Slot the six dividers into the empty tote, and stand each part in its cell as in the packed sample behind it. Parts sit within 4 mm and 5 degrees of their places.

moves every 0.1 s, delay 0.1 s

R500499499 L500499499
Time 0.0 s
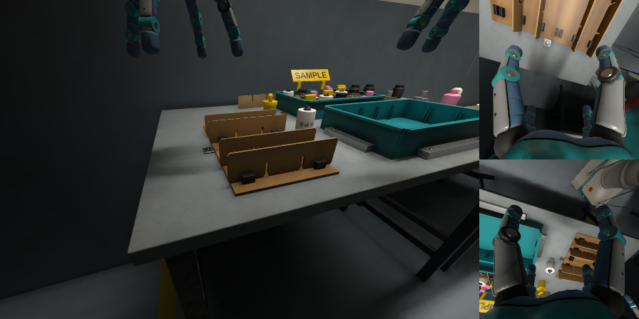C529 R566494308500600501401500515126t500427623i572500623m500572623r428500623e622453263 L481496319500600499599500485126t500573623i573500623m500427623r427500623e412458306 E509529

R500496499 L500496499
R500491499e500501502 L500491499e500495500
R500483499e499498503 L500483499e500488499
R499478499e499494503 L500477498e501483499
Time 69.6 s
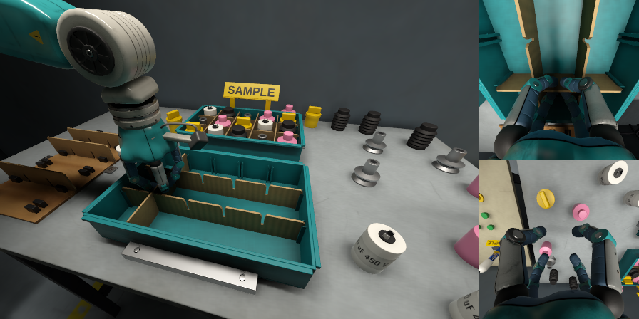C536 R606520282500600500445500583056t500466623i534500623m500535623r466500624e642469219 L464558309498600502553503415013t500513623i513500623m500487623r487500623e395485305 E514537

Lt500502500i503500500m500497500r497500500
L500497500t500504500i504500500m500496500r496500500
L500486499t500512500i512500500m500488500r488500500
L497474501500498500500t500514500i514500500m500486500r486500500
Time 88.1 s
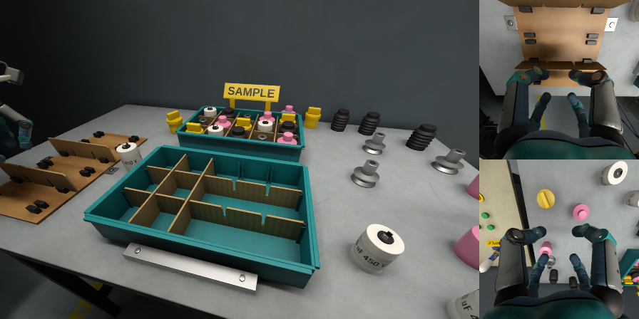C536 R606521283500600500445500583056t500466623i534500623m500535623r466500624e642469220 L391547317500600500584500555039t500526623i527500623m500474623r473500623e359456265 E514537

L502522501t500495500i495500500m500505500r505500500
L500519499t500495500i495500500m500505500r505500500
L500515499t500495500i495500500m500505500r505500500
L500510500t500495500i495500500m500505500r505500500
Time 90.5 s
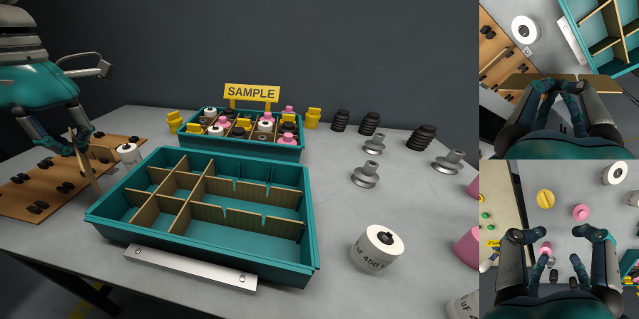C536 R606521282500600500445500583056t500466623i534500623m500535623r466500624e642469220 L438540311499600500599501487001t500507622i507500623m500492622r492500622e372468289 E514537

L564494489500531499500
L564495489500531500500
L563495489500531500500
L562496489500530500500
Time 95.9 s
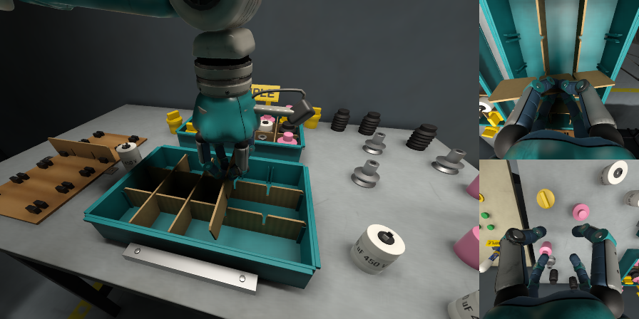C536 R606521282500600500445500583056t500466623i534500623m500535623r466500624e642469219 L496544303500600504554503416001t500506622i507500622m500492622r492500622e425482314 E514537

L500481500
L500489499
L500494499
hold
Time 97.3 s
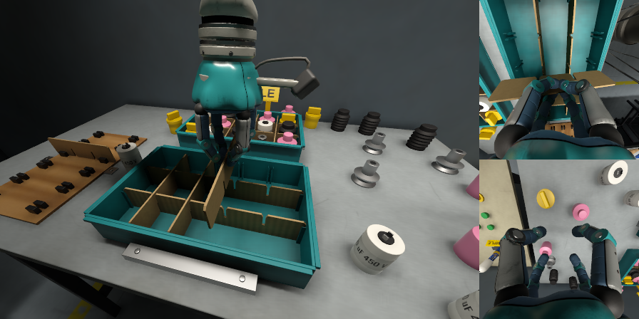C536 R606521282500600500445500583056t500466623i534500623m500535623r466500624e642469219 L495540303495599487554491416001t500506622i507500622m500492622r492500622e426481314 E514537

L499508499496500501500
L500506500498500501500
L500503499
L500501499
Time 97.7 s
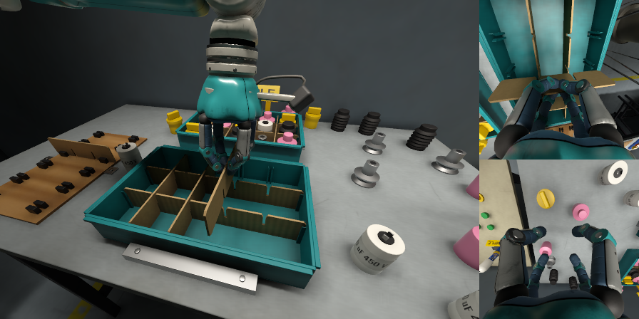C536 R606521282500600500445500583056t500466623i534500623m500535623r466500624e642469219 L495544303493598481554487417001t500506622i507500622m500492622r492500622e427483314 E514537

hold
hold
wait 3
L499503500499500500500
L499508500
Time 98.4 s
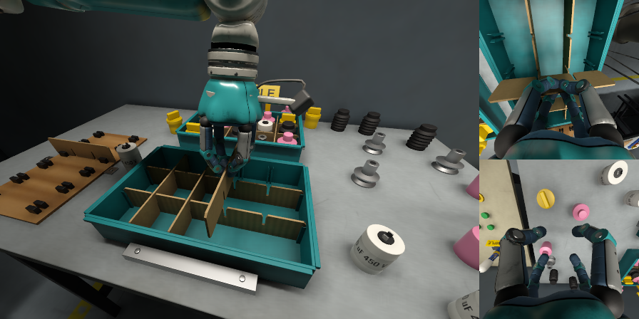C536 R606521282500600500445500583056t500466623i534500623m500535623r466500624e642469219 L495544302493598481554487417001t500506622i507500622m500492622r492500622e427484314 E514537

L500511499
L500512499
L500514499
L500517499
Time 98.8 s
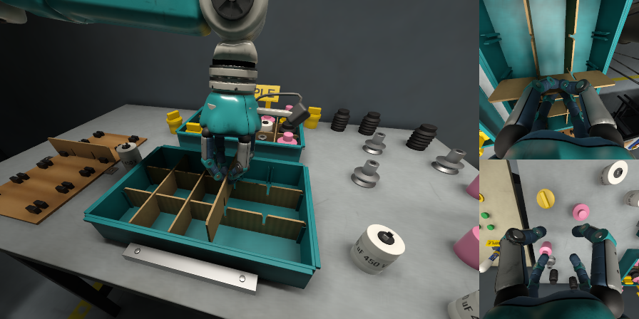C536 R606521282500600500445500583056t500466623i534500623m500535623r466500624e642469219 L495550303493598480554487417001t500506622i507500622m500492622r492500622e427487313 E514537

L500517499
L500515499
L500510499
L500505499
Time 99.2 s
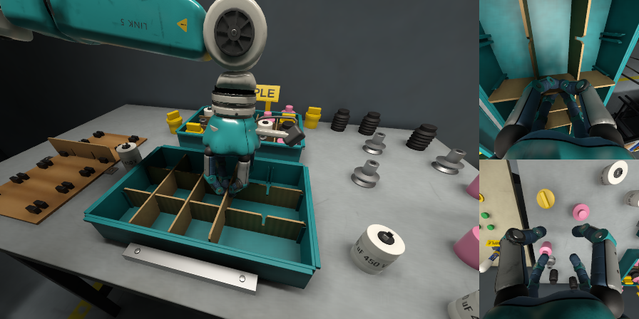C536 R606521282500600500445500583056t500466623i534500623m500535623r466500624e642469219 L495557302493598480554487417001t500506622i507500622m500492622r492500622e428491312 E514537

hold
hold
hold
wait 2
Lt500489493i484500489m500516490r516500490
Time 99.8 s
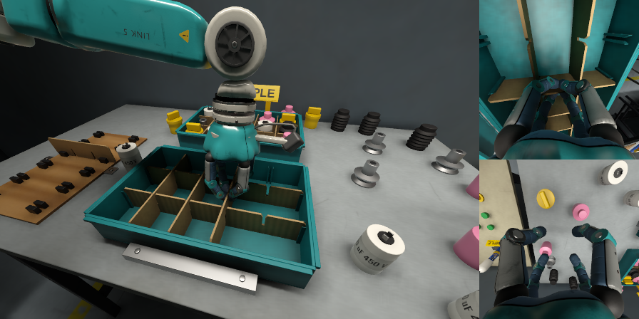C536 R606521282500600500445500583056t500466623i534500623m500535623r466500624e642469219 L495558302493598480554487417001t500506622i507500622m500492622r492500622e428491312 E514537

Lt500501500i499500500m500501500r501500500
Lt500501500i501500500m500499500r499500500
Lt500502500i503500500m500497500r497500500
Lt500503499i503500499m500497499r497500499
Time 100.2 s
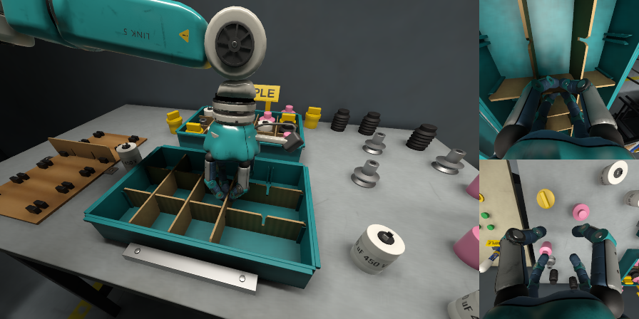C536 R606521282500600500445500583056t500466623i534500623m500535623r466500624e642469219 L495558302493598480554487417006t500509623i509500623m500490623r490500623e428491312 E514537

Lt500505500i506500500m500495500r495500500
Lt500506500i506500500m500495500r495500500
Lt500504501
L499497499t500505500i505500500m500495500r495500500
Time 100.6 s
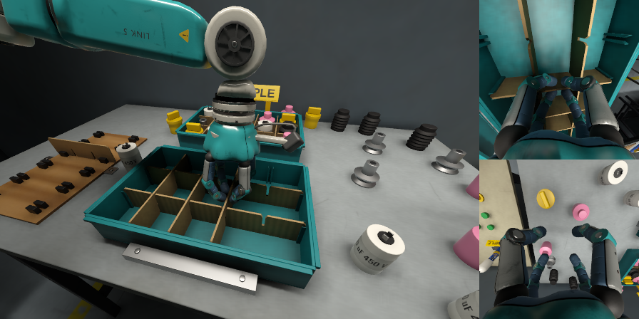C536 R606521282500600500445500583056t500466623i534500623m500535623r466500624e642469219 L495558302493598480554487417016t500515623i515500623m500485623r485500623e428491312 E514537

L499486499t500512500i512500500m500488500r488500500
L497475501t500514500i514500500m500486500r486500500
L483468507501496500500
L466468513502490501500
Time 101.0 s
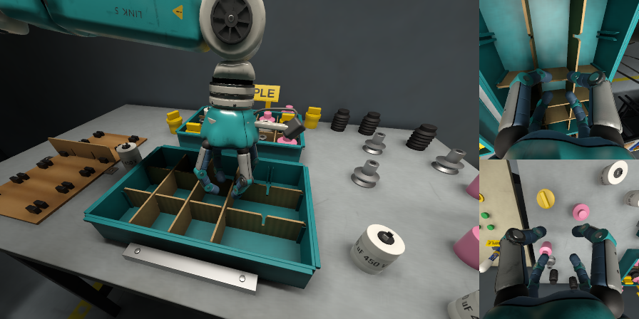C536 R606521282500600500445500583056t500466623i534500623m500535623r466500624e642469220 L492549304494598480556487418042t500528623i527500623m500473623r473500623e424486313 E514537

L451476519503481503500
L444485521504474504500
L441492523505470504500
L440495523506469503500
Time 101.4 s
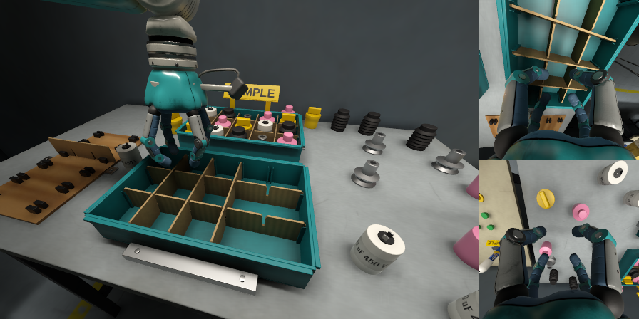C536 R606521282500600500445500583056t500466623i534500623m500535623r466500624e642469219 L470542313495599484581495442046t500530623i530500623m500470623r470500623e402479309 E514537

L440496523505470503500
L440496523505470503500
L440496523505470502500
L440497523505469502500
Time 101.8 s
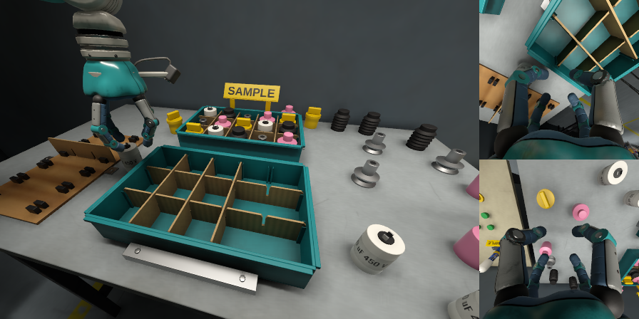C536 R606521282500600500445500583056t500466623i534500623m500535623r466500624e642469219 L444541323497600491599501484046t500530623i530500623m500470623r470500623e381473297 E514537

L441497523504470501500
L440497523504470501500
L441498522504470501500e479486476
L443499522504471500500e485487481
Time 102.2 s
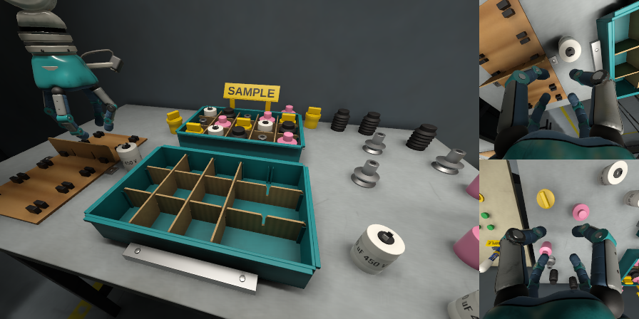C536 R606521282500600500445500583056t500466623i534500623m500535623r466500624e642469219 L418541333499600496596502529046t500530623i530500623m500470623r470500623e370467286 E514537

L450500519504477500500
L458503515503483500500
L470504512502490500500
L479505508501495500500
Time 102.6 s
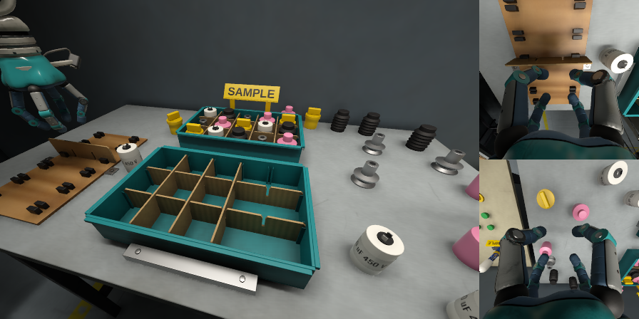C536 R606521282500600500445500583056t500466623i534500623m500535623r466500624e642469220 L400542340500600500584500554046t500530623i530500623m500470623r470500623e366465281 E514537

L489505504
L496503501
L499501500
hold
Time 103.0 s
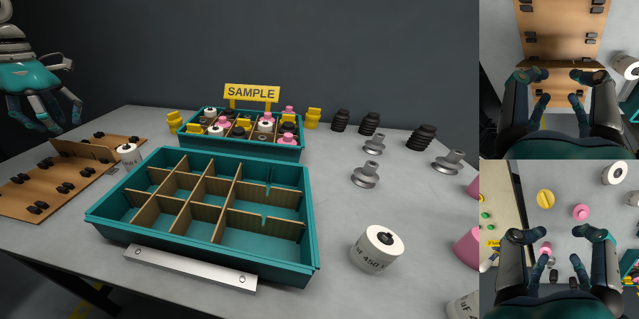C536 R606521282500600500445500583056t500466623i534500623m500535623r466500624e642469220 L397544342500600500583500555046t500530623i530500623m500470623r470500623e366466281 E514537

L500499499
hold
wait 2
L502507502500501500500t500496500i496500500m500504500r504500500
L504516504
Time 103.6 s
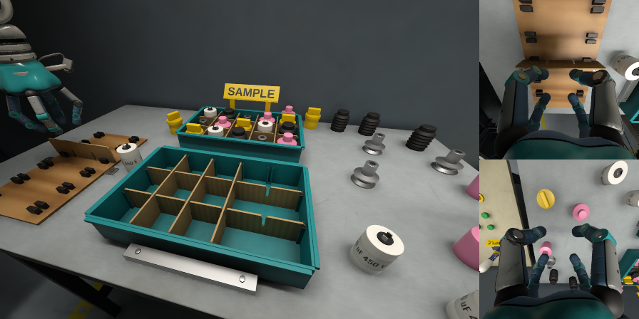C536 R606521282500600500445500583056t500466623i534500623m500535623r466500624e642469220 L397544342500600500583500555046t500530623i530500623m500470623r470500623e366467281 E514537

L503522503500501500500t500496500
L502522501t500496500i496500500m500504500r504500500
L501519499t500496500i496500500m500504500r504500500
L500515499t500496500i496500500m500504500r504500500
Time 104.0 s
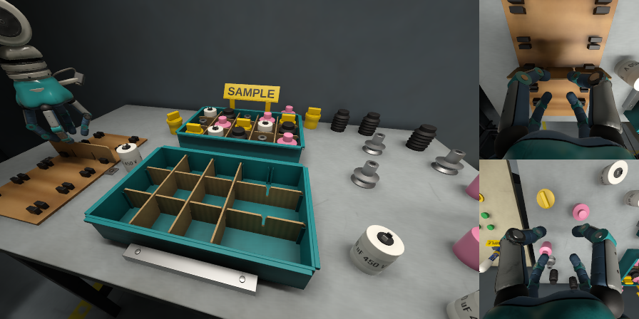C536 R606521282500600500445500583056t500466623i534500623m500535623r466500624e642469219 L398554343500600500584500554036t500524623i525500623m500475623r475500623e368472284 E514537

L500510500t500496500i496500500m500504500r504500500
L500506500t500496500i496500500m500504500r504500500
L499502499t500496500i496500500m500504500r504500500
Lt500496500i496500500m500504500r504500500
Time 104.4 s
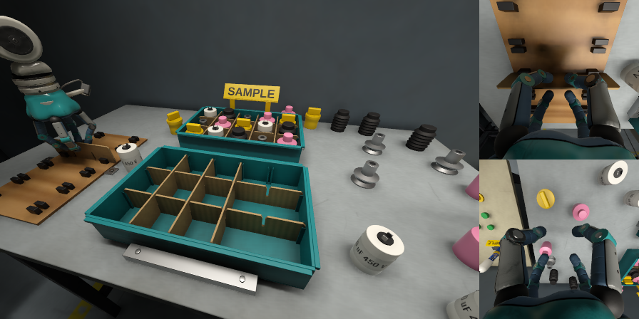C536 R606521282500600500445500583056t500466623i534500623m500535623r466500624e642469219 L398558343500600500584500554026t500519623i521500623m500479623r479500623e369474285 E514537

L500499499t500496500i496500500m500504500r504500500
Lt500496500i496500500m500504500r504500500
Lt500496500i496500500m500504500r504500500
Lt500496500i496500500m500504500r504500500
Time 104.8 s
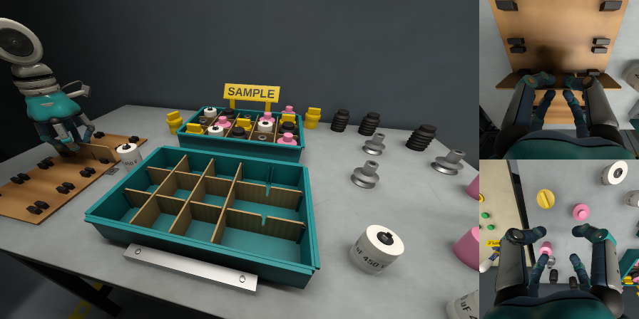C536 R606521282500600500445500583056t500466623i534500623m500535623r466500624e642469219 L398559343500600500584500554017t500514623i516500623m500484623r484500623e369474285 E514537

Lt500496500i496500500m500504500r504500500
Lt500496500i496500500m500505500r505500500
Lt500496500i495500500m500505500r505500500
Lt500496500i495500500m500505500r505500500
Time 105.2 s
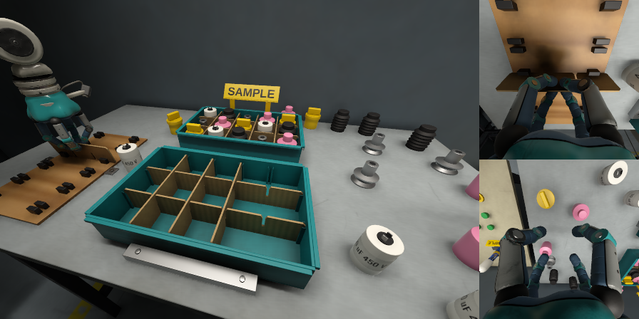C536 R606521282500600500445500583056t500466623i534500623m500535623r466500624e642469219 L398559343500600500584500554008t500510623i512500623m500488623r488500623e369474285 E514537

Lt500501500i495500500m500501500r500500499
L499498499t500500499i498500499m500502499r502500499
L499489499t500491495i489500493m500513493r513500493
L501477499t500483490i478500485m500524484r524500485
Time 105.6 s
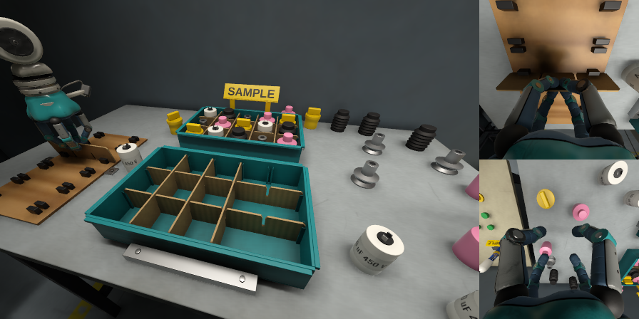C536 R606521282500600500445500583056t500466623i534500623m500535623r466500624e642469219 L398558343500600500584500554007t500509623i509500623m500490624r489500623e368473284 E514537

L507463497500501500500t500478485i471500477m500530476r530500477
L516454494500503500500m500529477
L533461487500510500500r528500478
L550475479500518500500m500528478
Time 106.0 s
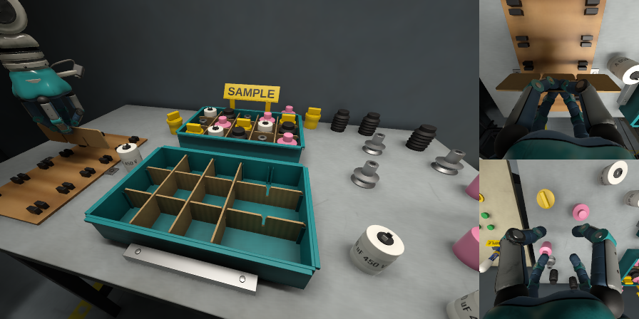C536 R606521282500600500445500583056t500466623i534500623m500535623r466500624e642469220 L403542341500600500586500551001t500507622i507500622m500492622r492500622e367466283 E514537

L560487476500523500500
L562493475500526500500e517503520
L563496474500527500500
L563497474500528500500
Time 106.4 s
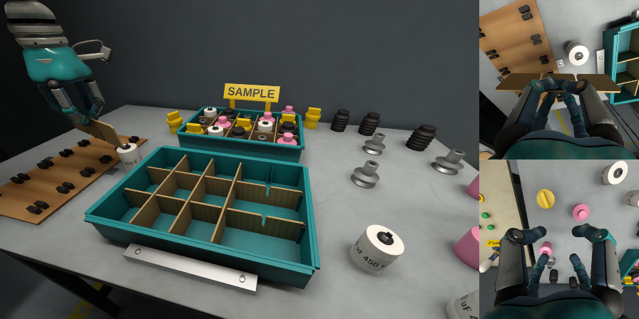C536 R606521282500600500445500583056t500466623i534500623m500535623r466500624e642469220 L428537331500600500598500518001t500507622i507500622m500492622r492500622e374466290 E514537

L562497475499528500500
L562498475499528500500
L562498474500528499500
L562498474500527499500
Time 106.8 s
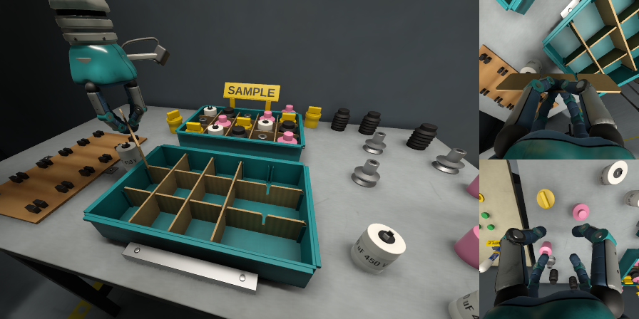C536 R606520282500600500445500583056t500466623i534500623m500535623r466500624e642469219 L455536321499600500597501476001t500507622i507500622m500492622r492500622e389472303 E514537

L562498474500527500500
L562498475500527500500
L562498474500528500500
L560499475500527499500
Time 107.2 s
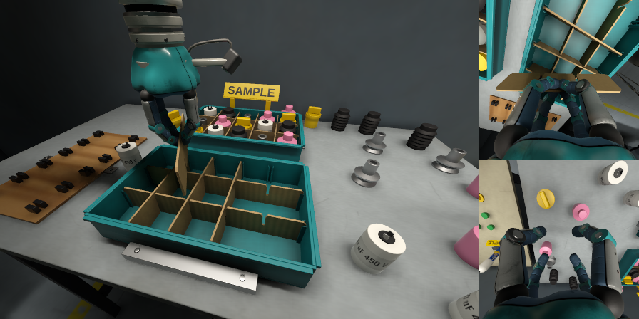C536 R606520282500600500445500583056t500466623i534500623m500535623r466500624e642469219 L482536310500600500579500439001t500507622i507500622m500492622r492500622e414477313 E514537

L554501477500523499500
L547503480500517500500
L536504484500511500500
L525506489500505499500
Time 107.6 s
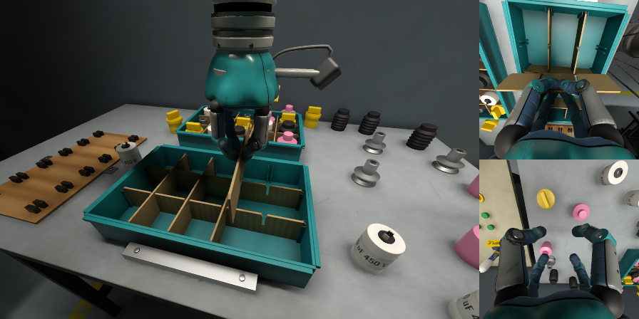C536 R606520282500600500445500583056t500466623i534500623m500535623r466500624e642469219 L505537301499600500556500417001t500507622i507500622m500492622r492500622e436479314 E514537

L514505494500502499500
L505504497
L501501499
L500500499
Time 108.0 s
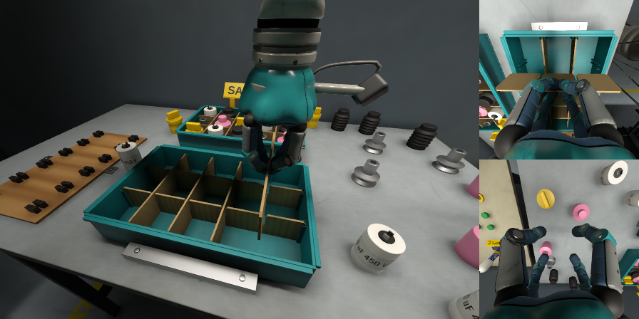C536 R606520282500600500445500583056t500466623i534500623m500535623r466500624e642469219 L510540299500600500554500416001t500507622i507500622m500492622r492500622e440480314 E514537

Li472501477r527501479
hold
hold
L501503499501500501500
L501508498502499502500
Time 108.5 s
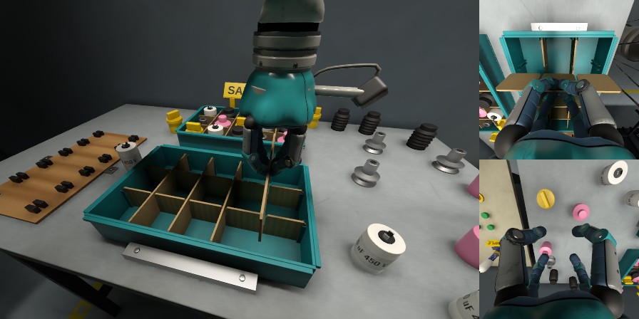C536 R606520282500600500445500583056t500466623i534500623m500535623r466500624e642469219 L510540299500600500554500416001t500507622i507500622m500492622r492500622e440481314 E514537

L501507498502499502500
L500503498
hold
L500499499i472501477r527501479
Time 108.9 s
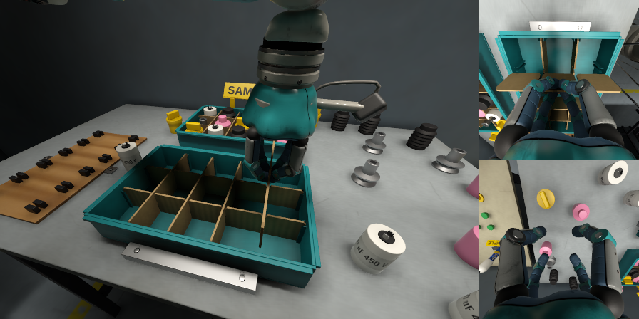C536 R606520282500600500445500583056t500466623i534500623m500535623r466500624e642469219 L511543298498600502555503416001t500507622i507500622m500492622r492500622e442482313 E514537

Li472501477r527501479
Li472501477r527501479
Li472501477r527501479
Li472501477r527501479
Li472501477r527501479
Li472501477r527502479
L500499499i472501477r527502479
L499504499i472502477r527502479
L499509499500501500500i472502477r527502479
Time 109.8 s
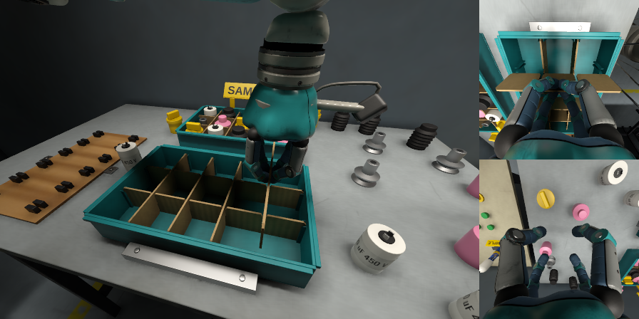C536 R606520282500600500445500583056t500466623i534500623m500535623r466500624e642469220 L511544298498600502555503416001t500507622i507500622m500492622r492500622e442482313 E514537

L500511499i472502477r527502479
L500512499i472502476r527502479
L500514499i472502476r527502479
L499516500i472502476r527502479
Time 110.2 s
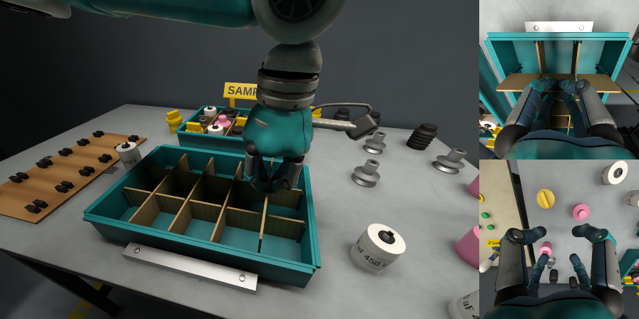C536 R606520282500600500445500583056t500466623i534500623m500535623r466500624e642469220 L511550298498600502554503416001t500507622i507500622m500492622r492500622e442485313 E514537

L499519500i472502477r527502479
L500519499i472502476r527502479
L500514499i472502476r527502479
L500508499i472502476r527502479
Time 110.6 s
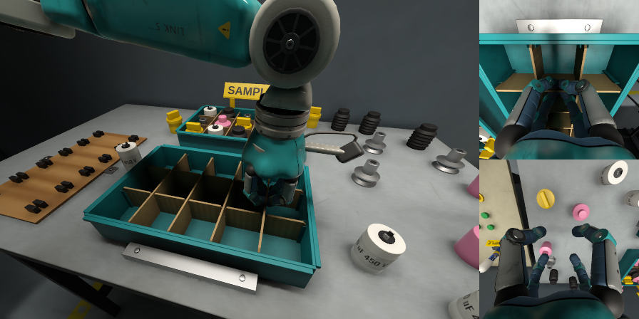C536 R606520282500600500445500583056t500466623i534500623m500535623r466500624e642469219 L511557298498600502554503416001t500507622i507500622m500492622r492500622e443490311 E514537

L500503499i472502476r527502479
Li472502476r527502479
Li472502476r527502479
Li472502476r527502479
Li472502476r527502479
Li472502476r527502479
Li472502476r527502479
Li472502476r527502479
Lt500484490i478502484m500522485r521502486
L500500500t500495497i492501495m500508496r508501496
Lt500501500i501500500m500499500r499500500
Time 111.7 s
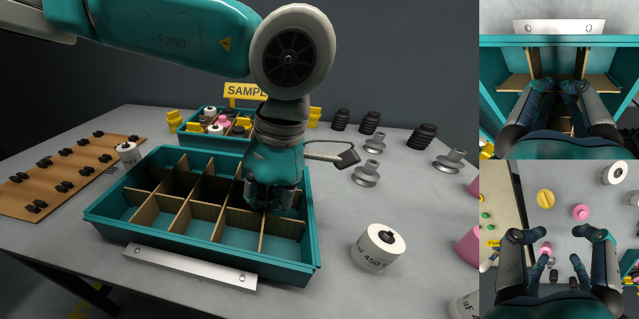C536 R606520282500600500445500583056t500466623i534500623m500535623r466500624e642469220 L511559298498600502554502416002t500507622i508500622m500492623r492500622e443490311 E514537

Lt500502500i502500500m500498500r498500500
Lt500503500i503500500m500497500r497500500
L499499499t500504500i504500500m500496500r496500500
Lt500505500i505500500m500495500r495500500
Lt500505500i505500500
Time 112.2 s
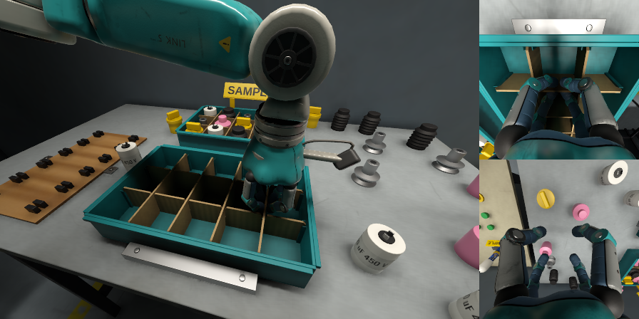C536 R606520282500600500445500583056t500466623i534500623m500535623r466500624e642469219 L511559298498600502554502416012t500512623i512500622m500487623r487500623e442490311 E514537

Lt500503500
R499500499t500496500i504500500m500504500r496500500 L500497500t500505501i505500501m500495501r496500501
R493507499t500488500i512500500m500512500r487500500 L500487500t500512501i512500501m500488501r488500501
R485517499t500488500i512500500m500512500 L498475500t500518500i519500500m500481500r481500500
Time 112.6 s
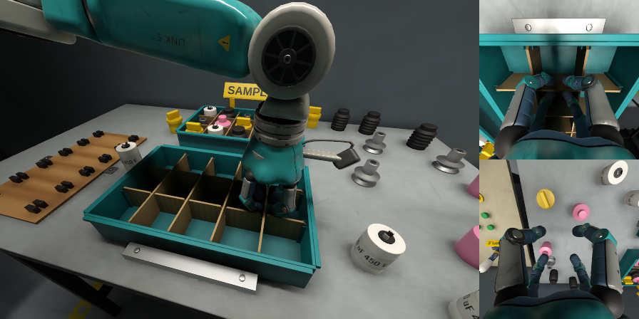C536 R605522282500600500445500583064t500461623i538500623m500539624r462500624e642470220 L511557298498600502554502416025t500520623i519500623m500481623r481500623e442489312 E514537

R477527499500501500500 L486465504t500515500i516500500r484500500
R471534499 L472461509
R472534499500501500500 L458464515
R477531498501501500500 L449469518
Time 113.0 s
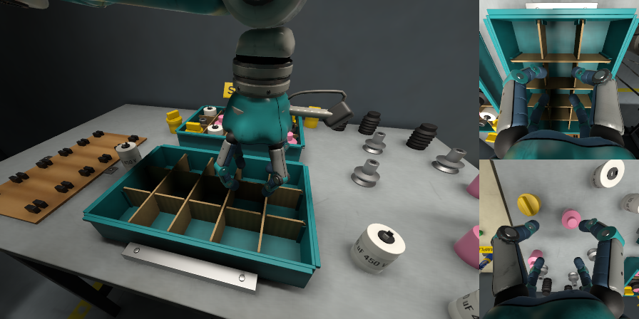C536 R595535282500600500446500584080t500453623i547500623m500547624r453500624e640479226 L500542302498600502554503416055t500535623i534500623m500466623r466500623e430480314 E514537

R485524498 L445474519499500500500
R491516499500501500500 L444477518
R496509499 L444479519
R498504499 L444480520499500500500
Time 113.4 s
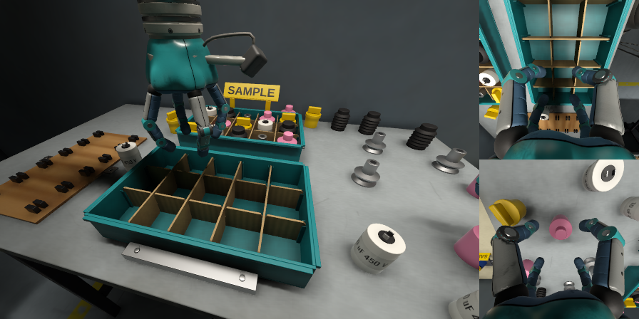C536 R590544282500600500447500585081t500453623i547500623m500547623r453500624e638485228 L476532311499600501554502416056t500535623i535500623m500465623r466500623e405471311 E514537

L443480520e447478475
L443480519
L445481519500500500500
L447484518
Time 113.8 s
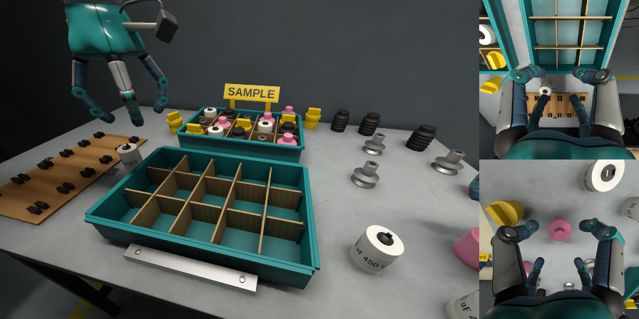C536 R590545282500600500447500585081t500453623i547500623m500547623r453500624e638485228 L454526318499600500554501416056t500535623i535500623m500465623r466500623e388465302 E514537

L453487517
L460491514500500500500
L471495510
L481500506
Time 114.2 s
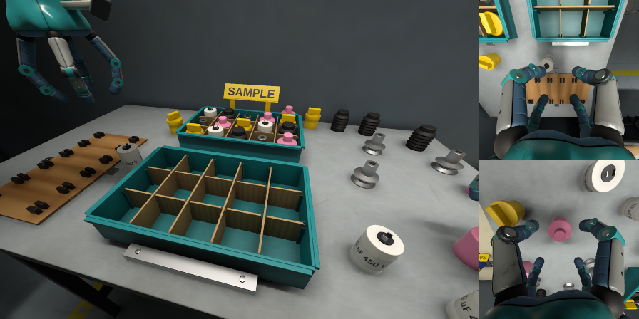C536 R590545282500600500447500585081t500453623i547500623m500547623r453500624e638485228 L434521325500600500554500416056t500535623i535500623m500465623r466500623e373459288 E514537

L490502503
L496502501
hold
hold
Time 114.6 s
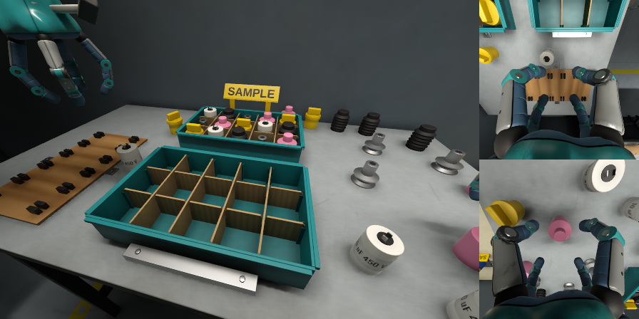C536 R590545282500600500447500585081t500453623i547500623m500547623r453500624e638485228 L432522326500600500554500416056t500535623i535500623m500465623r466500623e372459287 E514537

hold
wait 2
R500508500t500509500i492500500m500492500r508500500
R499516501t500512500i488500500m500488500r511500500
R499519501t500512500i488500500m500488500r512500500
